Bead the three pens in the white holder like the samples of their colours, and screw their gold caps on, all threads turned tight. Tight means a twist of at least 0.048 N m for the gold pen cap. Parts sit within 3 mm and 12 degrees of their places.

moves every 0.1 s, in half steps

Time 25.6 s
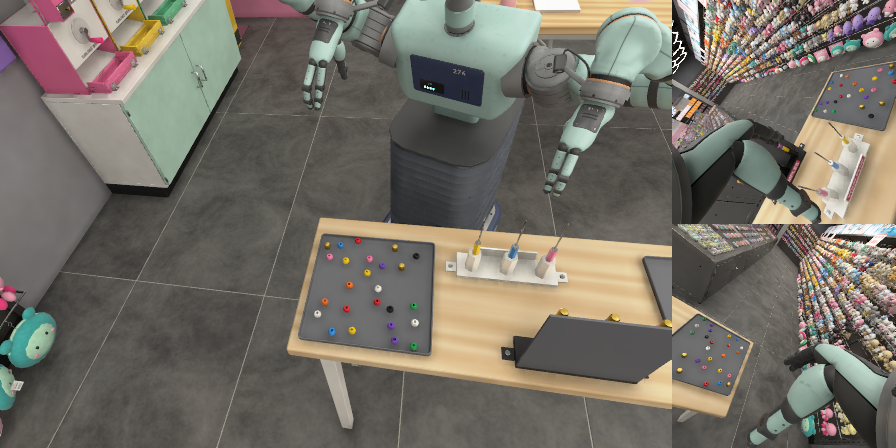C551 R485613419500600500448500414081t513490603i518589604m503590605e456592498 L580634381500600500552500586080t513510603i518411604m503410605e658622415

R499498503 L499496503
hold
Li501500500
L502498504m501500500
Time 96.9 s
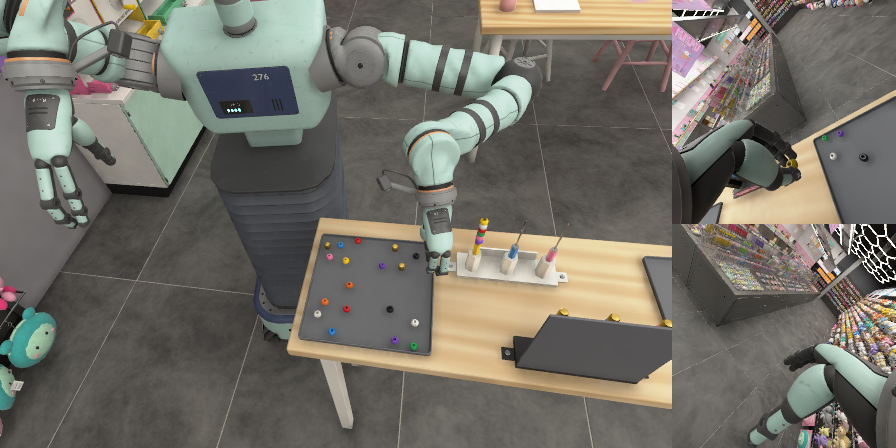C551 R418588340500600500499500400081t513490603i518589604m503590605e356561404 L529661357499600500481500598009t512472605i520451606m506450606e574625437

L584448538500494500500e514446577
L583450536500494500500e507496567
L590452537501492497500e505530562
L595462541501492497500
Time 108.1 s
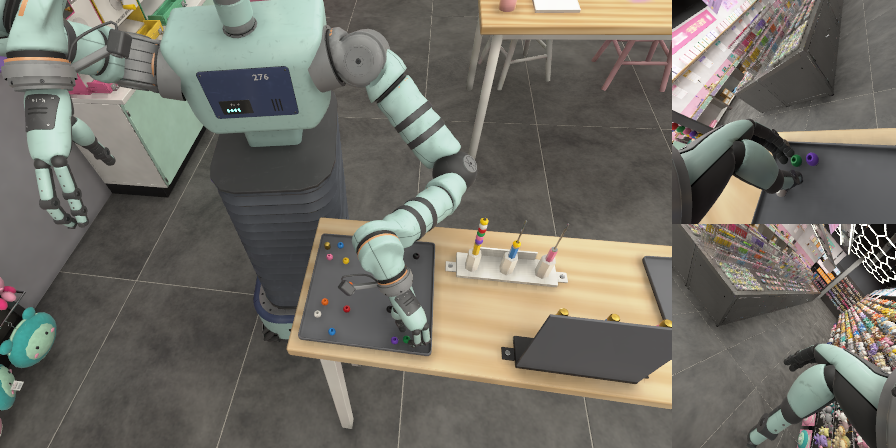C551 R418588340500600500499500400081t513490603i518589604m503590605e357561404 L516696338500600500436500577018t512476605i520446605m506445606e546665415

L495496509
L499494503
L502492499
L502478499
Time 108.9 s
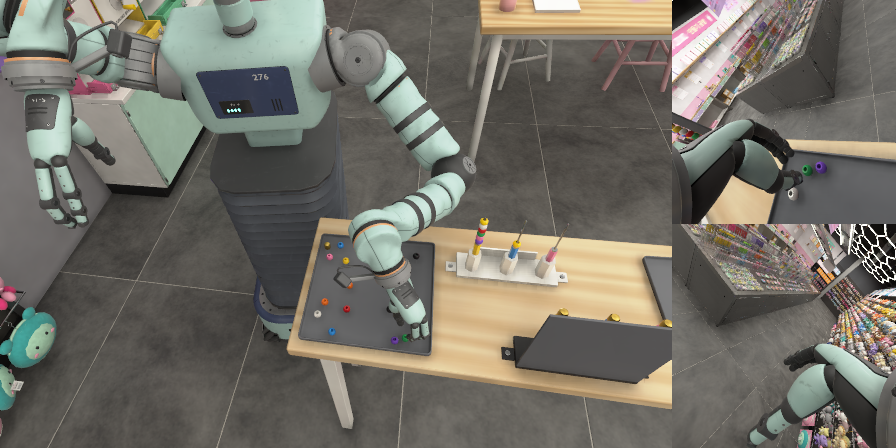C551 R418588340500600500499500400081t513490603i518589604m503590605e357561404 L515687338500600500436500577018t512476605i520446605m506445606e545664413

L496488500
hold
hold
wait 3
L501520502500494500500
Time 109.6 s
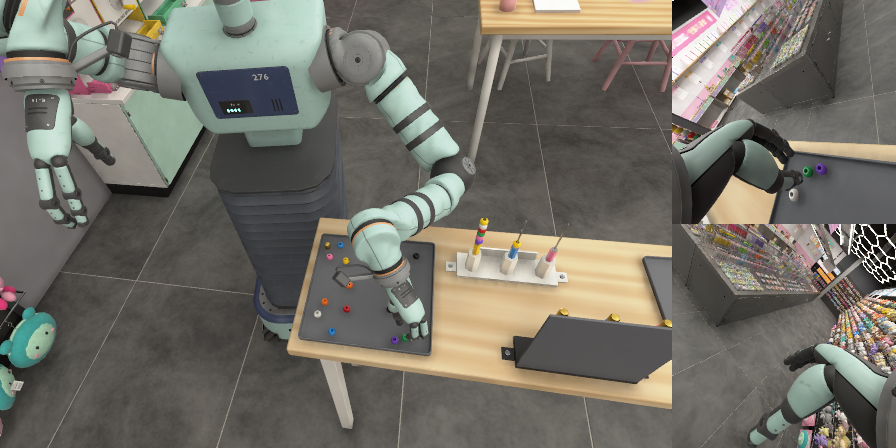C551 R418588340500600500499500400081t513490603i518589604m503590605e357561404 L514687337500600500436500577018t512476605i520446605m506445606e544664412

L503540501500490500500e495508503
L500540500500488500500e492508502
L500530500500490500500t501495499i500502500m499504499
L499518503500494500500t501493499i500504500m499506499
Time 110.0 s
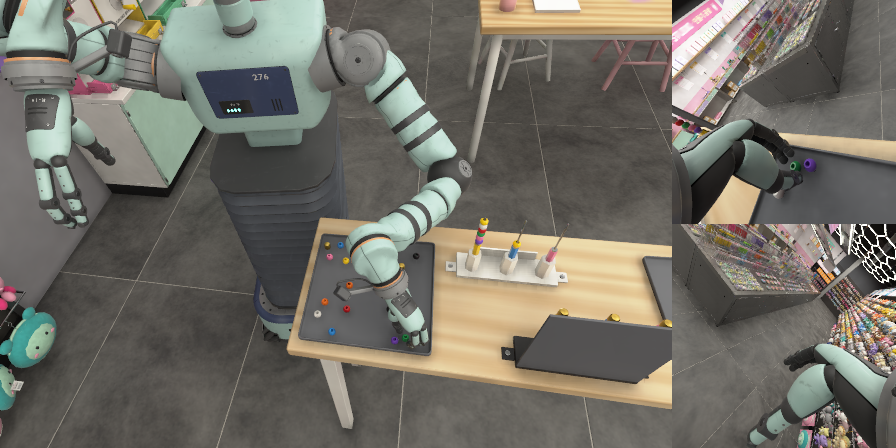C551 R418588340500600500499500400081t513490603i518589604m503590605e357561404 L515695337500600500430500572018t512476605i520446605m506445606e543666413

L499508503m500506500
L499502503t500495500i500504500m500504500
Lt500501500i500499500m500499500
Lt500500499i500499500m500499500
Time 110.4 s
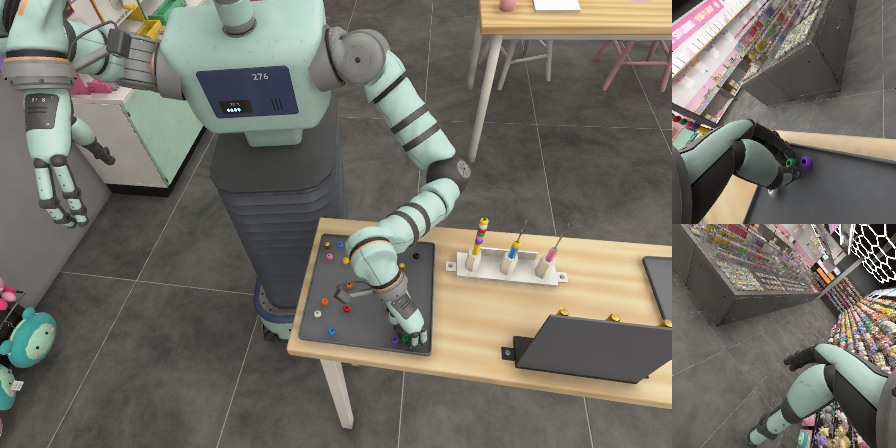C551 R418588341500600500499500400081t513490603i518589604m503590605e356561404 L515697337500600500429500571009t513471605i520448605m505450605e543667413

hold
hold
L499494503
L499486503
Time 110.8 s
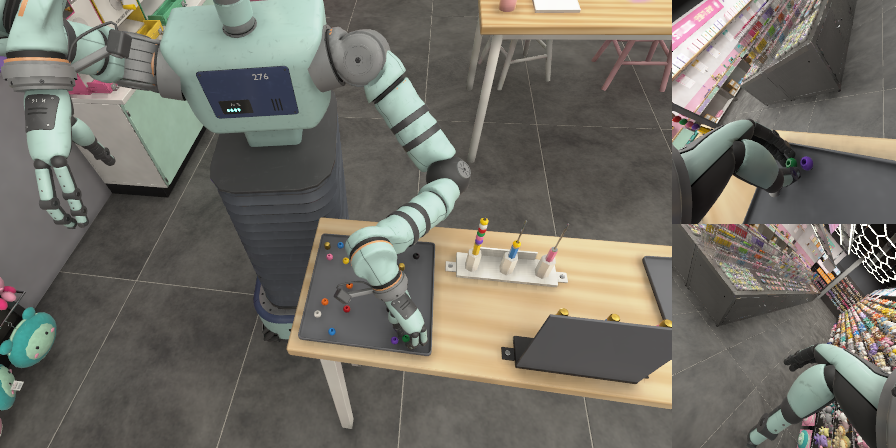C551 R418588340500600500499500400081t513490603i518589604m503590605e357561404 L515697337500600500429500571010t513472604i520448605m505449605e543667413

L504470505
L511454510500502500500
L525440519499508498500
L541430530499512498500t500500501
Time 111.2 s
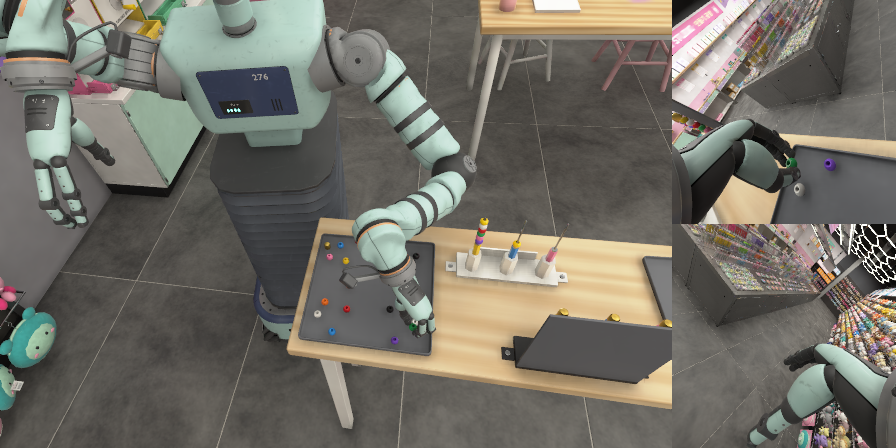C551 R418588340500600500499500400081t513490603i518589604m503590605e357561404 L519686340500600500432500573010t513472604i520448605m505449605e545665414

L551426538500514500500
L557428542502516499500
L563432543502520499500t500499500
L565436544500522500500i500501500m500501500
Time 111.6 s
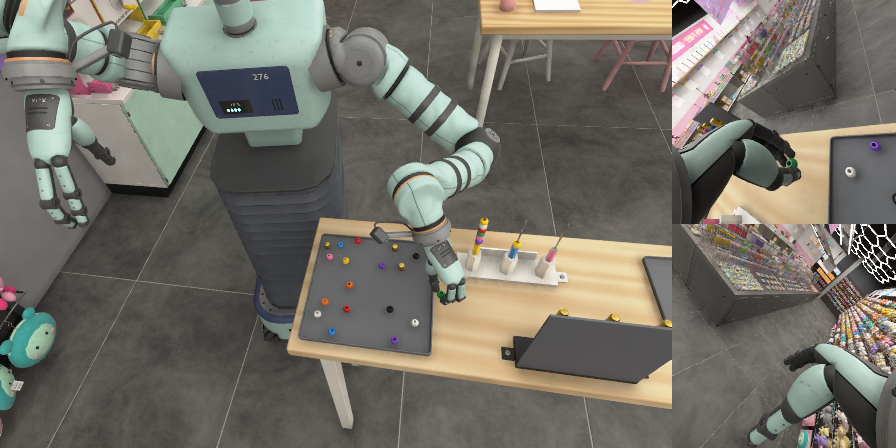C551 R418588340500600500499500400081t513490603i518589604m503590605e356561404 L532672349500600500443500582011t513472605i520448605m505449605e558657423

L563438545500520500500
L564440547502520499500
L567442548502522499500t500499500
L567444548500522500500e521486559
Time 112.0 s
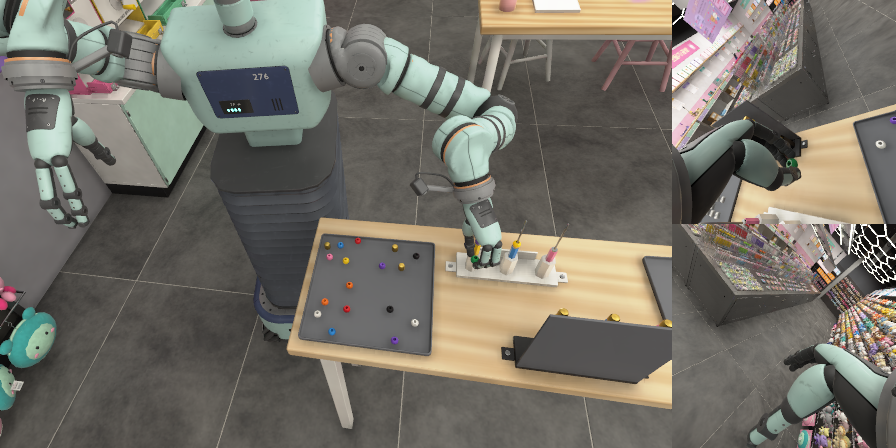C551 R418588340500600500499500400081t513490603i518589604m503590605e356561404 L547659359500600500457500590010t513472605i520448605m505450606e568649437

L569446547500520500500i500501500e513496551
L570450549502518499500t500498500e508498545
L570456549502514499500m500501500e505500539
L566466546501512497500t500498499m500502499
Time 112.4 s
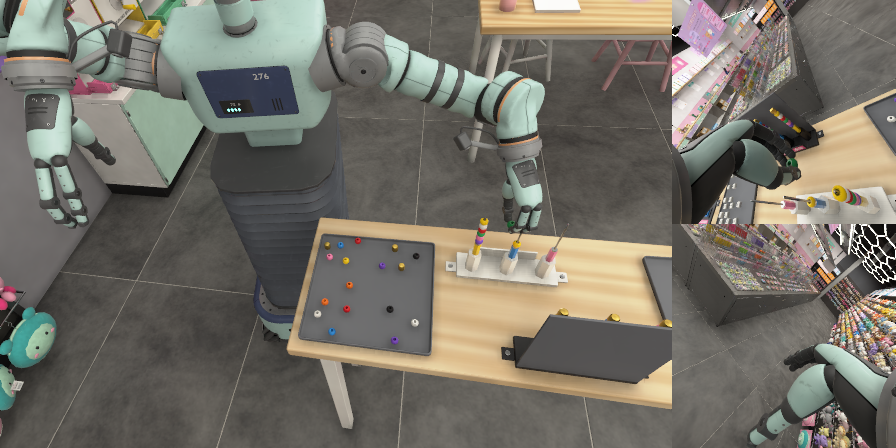C551 R418588340500600500499500400081t513490603i518589604m503590605e356561404 L563649369500600500470500595009t513471605i520448605m505450606e570649448

L554480539501508497500
L538490529
L518496516500500500500i500501500m500501500
L504496505
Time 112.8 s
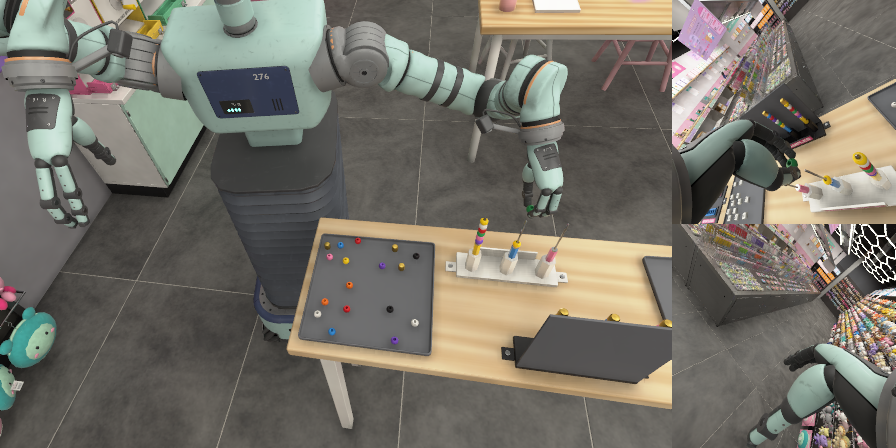C551 R418588340500600500499500400081t513490603i518589604m503590605e357561404 L570648374500600500472500596009t513471604i520449605m505450605e570650453

hold
hold
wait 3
L496496502
hold
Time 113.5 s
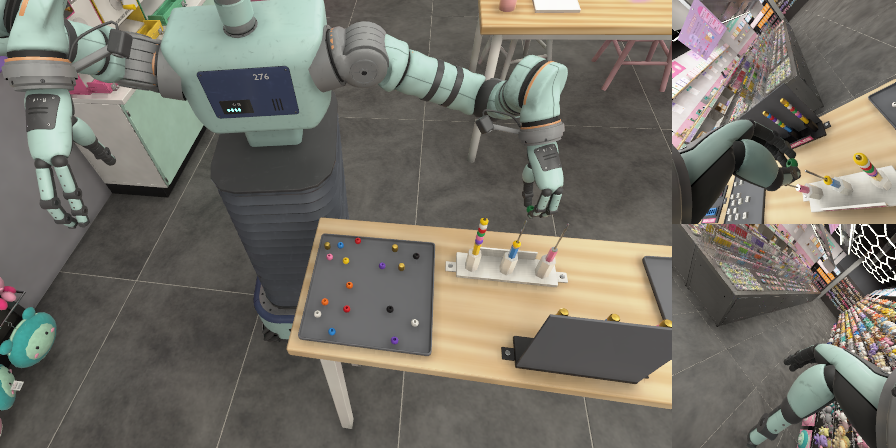C551 R418588340500600500499500400081t513490603i518589604m503590605e357561404 L570648373500600500472500596009t513471604i520449606m505450606e570650453

hold
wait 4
L499514503
L499528503
L499526503e486528498
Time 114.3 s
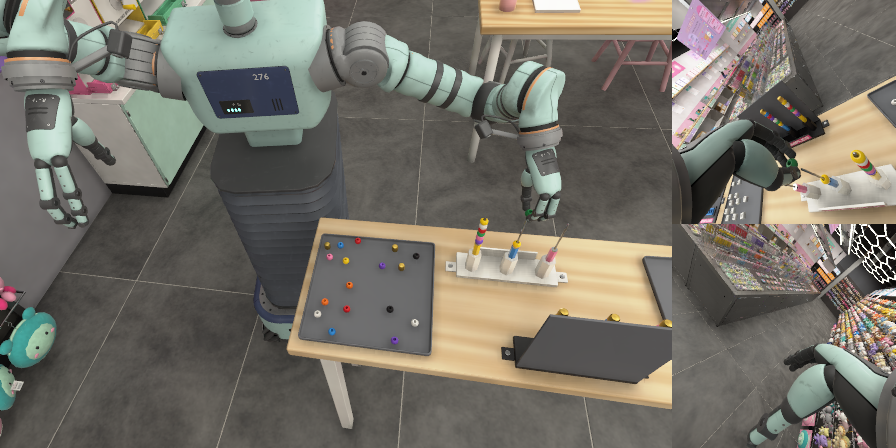C551 R418588340500600500499500400081t513490603i518589604m503590605e357561404 L570651373500600500472500596009t513471604i520449606m505450606e569653454

L499518503e488522497
L497514504e490516498
L497514504e491516500
L499528503e485526501
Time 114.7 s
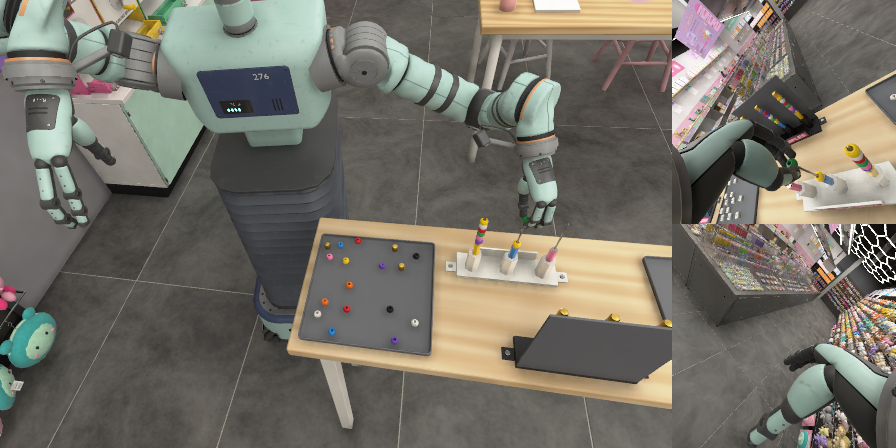C551 R418588340500600500499500400081t513490603i518589604m503590605e357561404 L570656374500600500472500596009t513471604i520449606m505450606e566657454

L499540503e478536504
L496542502e474538501
L496538502e476534500
L499534503e478528501
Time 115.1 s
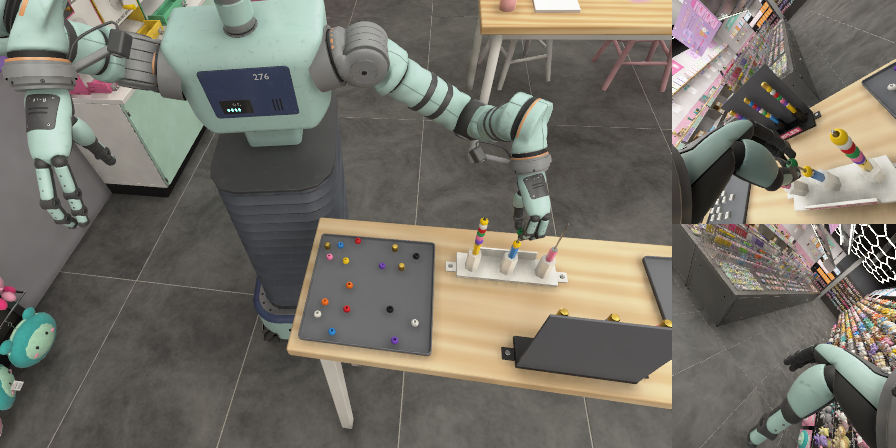C551 R418588340500600500499500400081t513490603i518589604m503590605e357561404 L570664374500600500472500596009t513471604i520449606m505450606e561665455

L499530503t500499500e481524502
L497518504m500501500e487514500
L497506504t500501500i500499500m500499500
Lt500501500i500498500m500498500
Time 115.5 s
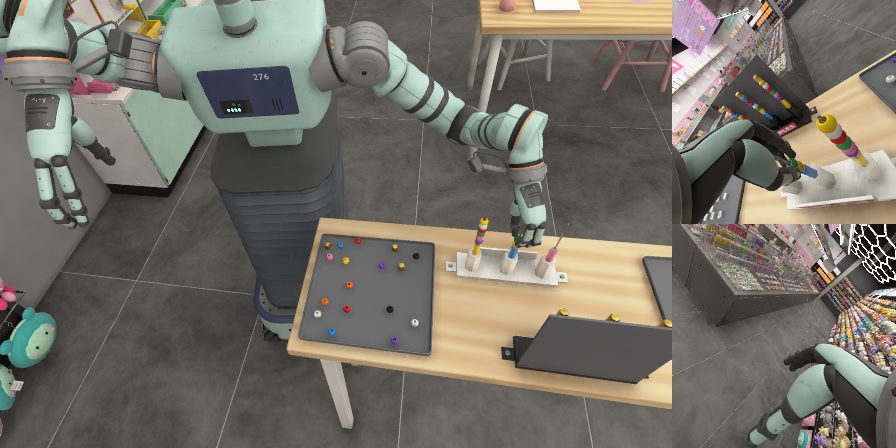C551 R418588340500600500499500400081t513490603i518589604m503590605e357561404 L570670374500600500472500596009t513472604i520449606m505450606e558668456

L498496501t500502500i500497500m500497500
Lt500503500i500497500m500497500
Lm500496500
L499492503t500502500
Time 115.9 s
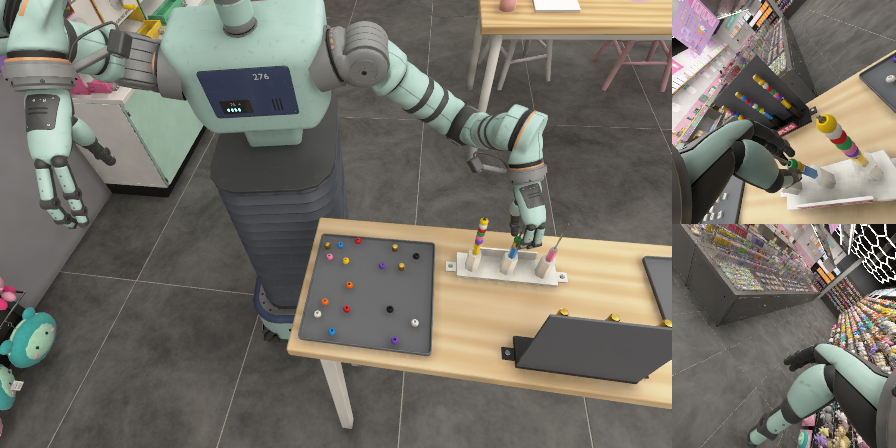C551 R418588340500600500499500400081t513490603i518589604m503590605e357561404 L570670374500600500472500596015t513474604i520445606m505447606e558668456

L499472503m500499500
L496448502t500501500
L496422502i500501500e541442485
L490406498e546426480
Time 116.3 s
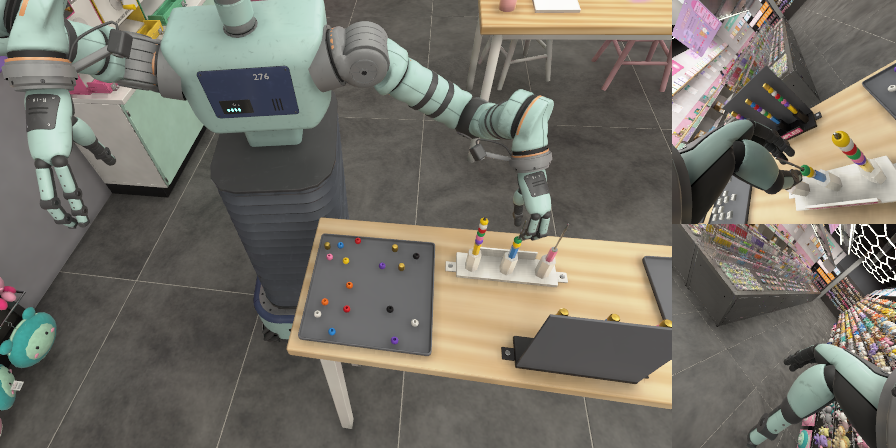C551 R418588340500600500499500400081t513490603i518589604m503590605e357561404 L570663374500600500472500596017t513475604i520445606m505446606e564661455

L463420482500496500500e539426470
L435450465500490500500e530434459
L419490454500488500500e516456455
L416522453499486503500e502480453
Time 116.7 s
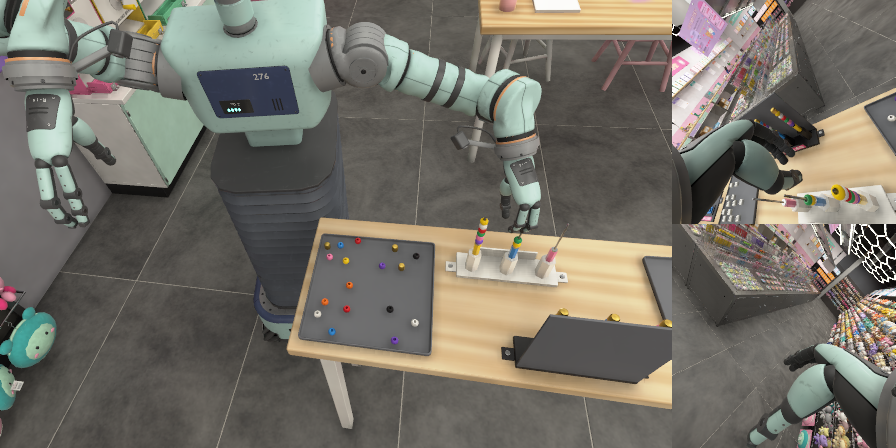C551 R418588340500600500499500400081t513490603i518589604m503590605e356561404 L558650367501600501466500594017t513475604i520446606m505446606e571647447

L417542455499486503500e494498450
L420554458498486501500e485510445
L423560459498484501500e477522442
L424562461498484501500e466534438
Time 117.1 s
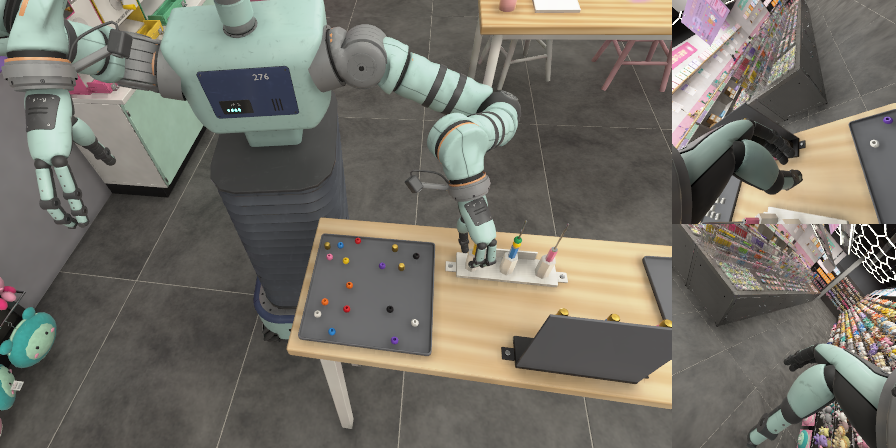C551 R418588340500600500499500400081t513490603i518589604m503590605e357561404 L541662357500600501455500589017t513475604i520446606m505446606e568647435

L427566462498486501500e458546440
L428568461498486501500e451550443
L432568464498488501500e447552450
L440566471498490501500
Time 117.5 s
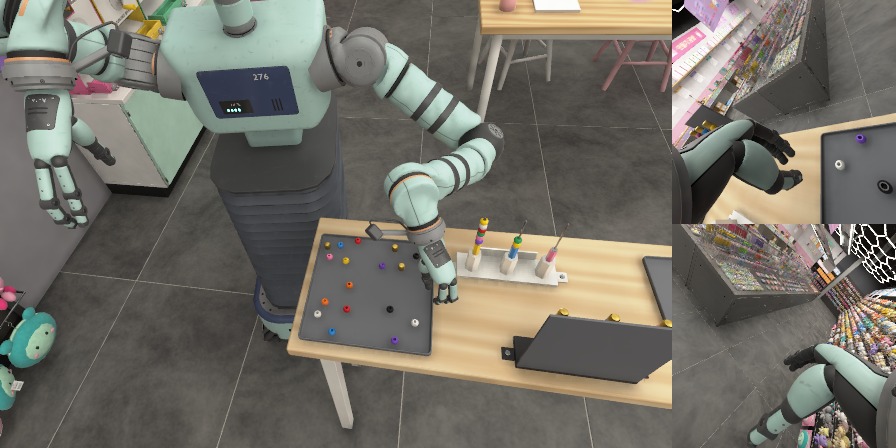C551 R418588340500600500499500400081t513490603i518589604m503590605e357561404 L526677348500600500446500584017t513475604i520446606m505446606e558657423

L457556480498492501500
L475538490
L488520499
L496504502500500500500
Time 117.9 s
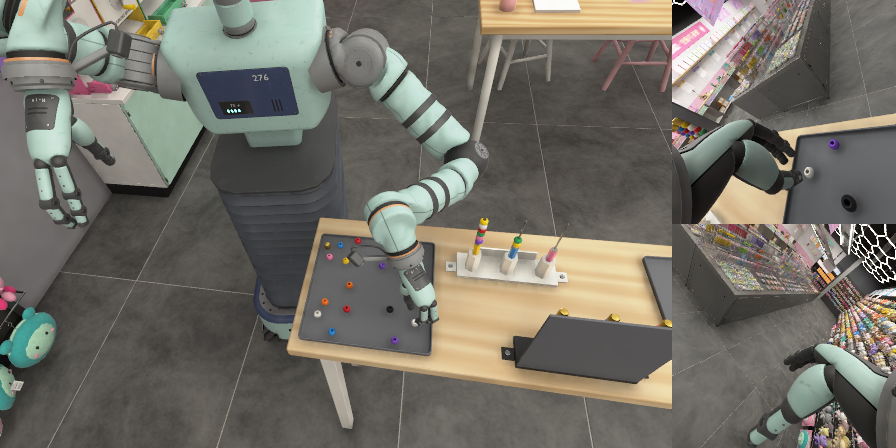C551 R418588340500600500499500400081t513490603i518589604m503590605e357561404 L520687345500600500443500582017t513475604i520446606m505446606e553663420

hold
hold
hold
hold
hold
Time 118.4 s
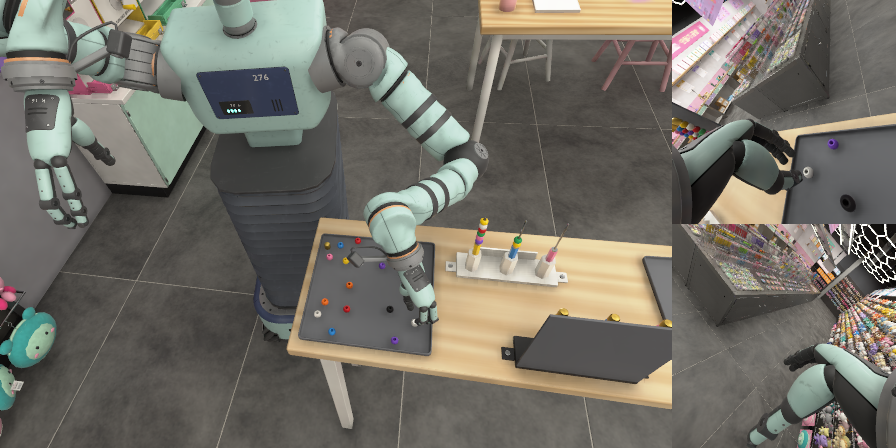C551 R418588340500600500499500400081t513490603i518589604m503590605e357561404 L520687345500600500442500582017t513475604i520446606m505446606e552663420

L499520503
L499540503
L498540501
L500530500t500498500i500504500m500504500
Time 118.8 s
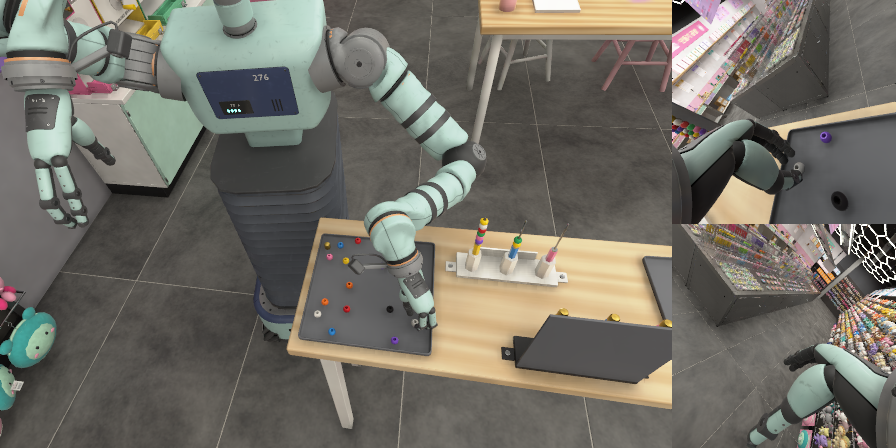C551 R418588340500600500499500400081t513490603i518589604m503590605e357561404 L520694345500600500442500582017t513475604i520446606m505446606e552665422

L499520503t500495500i500506500m500506500
L499510503i500506499
Lt500496500i500507499m500506499
Lt500501500i500502500m500506500
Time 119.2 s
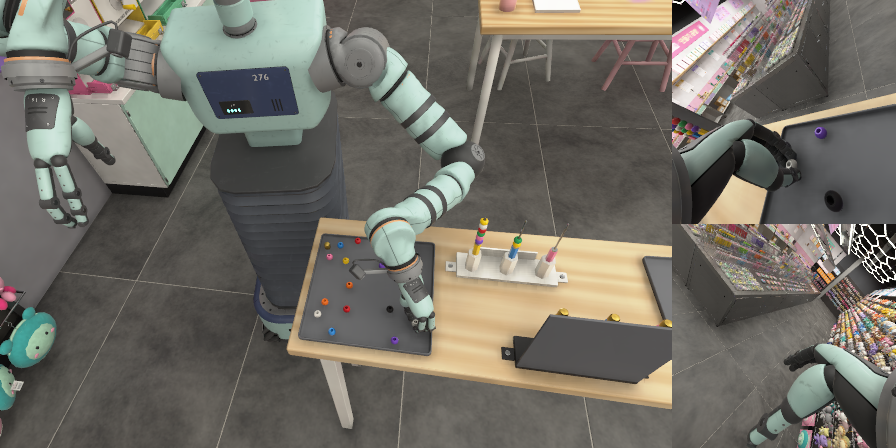C551 R418588341500600500499500400081t513490603i518589604m503590605e357561404 L520697345500600500442500582009t513472605i521451605m506450606e552666423

Lt500499499m500502499
hold
Li499500499
L497494504
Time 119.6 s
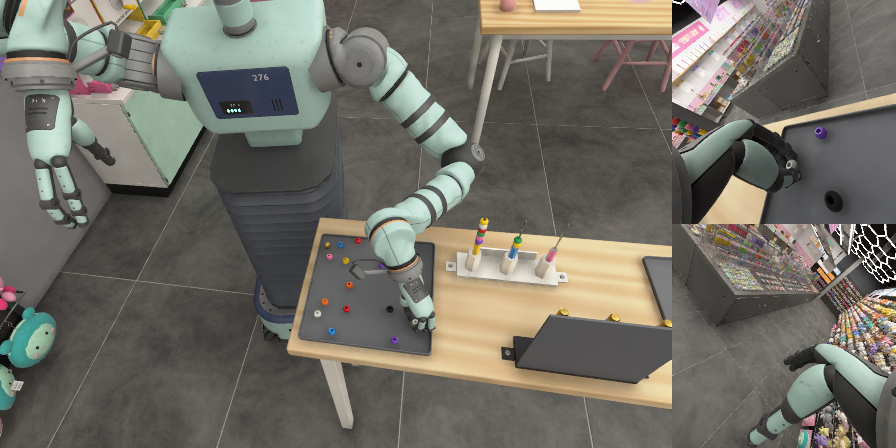C551 R418588340500600500499500400081t513490603i518589604m503590605e357561404 L520697345500600500442500582009t513473604i520452606m506451605e552666423

L499486503t500498500
L504468505
L511452508500502500500
L524432518500506500500
